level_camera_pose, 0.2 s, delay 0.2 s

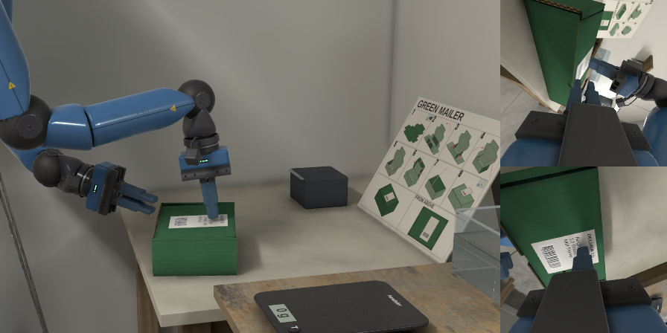R -73 436 1449, 14 99 0, 99 -14 4, 0. L -200 429 1470, 93 26 -27, 28 -96 1, 12. Base. Camera 1379, 0 23 97, 100 0 0
R482609612514599500599486504000 L450607617593526473528404501012 B500500500

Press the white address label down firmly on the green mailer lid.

R475612612 L450604632593526473527404501050
